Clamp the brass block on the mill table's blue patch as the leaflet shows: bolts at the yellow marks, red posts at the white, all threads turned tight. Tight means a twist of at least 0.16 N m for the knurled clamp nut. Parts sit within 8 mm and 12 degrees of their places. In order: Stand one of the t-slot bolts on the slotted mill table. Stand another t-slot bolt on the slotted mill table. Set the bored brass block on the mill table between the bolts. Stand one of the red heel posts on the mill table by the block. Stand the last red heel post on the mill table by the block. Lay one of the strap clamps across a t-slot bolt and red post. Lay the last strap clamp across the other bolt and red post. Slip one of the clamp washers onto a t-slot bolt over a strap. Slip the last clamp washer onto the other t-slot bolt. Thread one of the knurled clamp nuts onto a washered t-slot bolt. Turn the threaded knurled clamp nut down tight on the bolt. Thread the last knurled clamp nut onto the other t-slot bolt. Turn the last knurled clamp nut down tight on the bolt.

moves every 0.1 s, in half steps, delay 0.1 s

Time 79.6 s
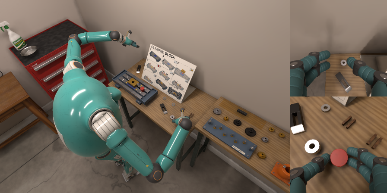C551 R531759403499579561600499503030t500476646i512523647m488522647e486724310 L457708554553572545566500424030t500524645i512477646m488477646e352668527

Rt500509497i500493498m500492497
Rt500514495i500489497m500488496
R499504498t500515495i500489497m500487496
Rm500487496
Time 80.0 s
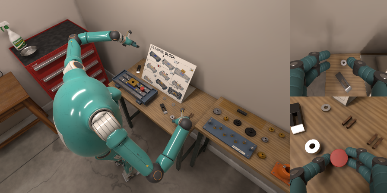C551 R531760403499579561600499503025t500479645i512520646m488521646e486724310 L457708554553572545566500424030t500524645i512477646m488477646e352668527

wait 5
R497488500
R492470503
R476444522500494500500
R457432540498490501500t500509497i500494498m500491498
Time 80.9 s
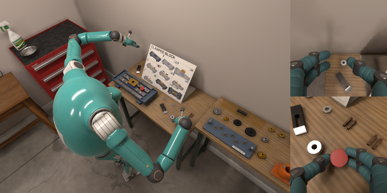C551 R530755404498580560600500503025t500479645i512520646m488521646e488723310 L458708554553572545566500424030t500524645i512477646m488477646e352668527

R442434556498490501500t500510497i500493498m500490498
R435442563498490501500t500512496i500491497m500489497
R429452565500490500500t500514495i500490497m500487496
R427454569500490500500e524508561
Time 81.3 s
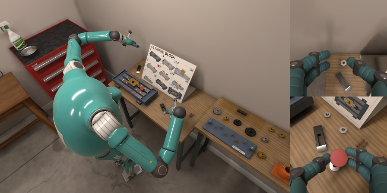C551 R517742416494580559599500511025t500478645i512520646m488521647e495721318 L457708554553572545566500424030t500524645i512477646m488477646e352668527

R425460570500490500500
R424462573500490500500
R425468570498490501500
R426470572500490500500
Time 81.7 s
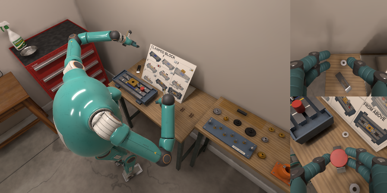C551 R501734431490581558598500518025t500478645i512520646m488521647e500722335 L457708554553572546566500425030t500524645i512477646m488477646e352668527

R424474573500490500500
R424478573500490500500
R422480577501490502500
R424484576501492502500
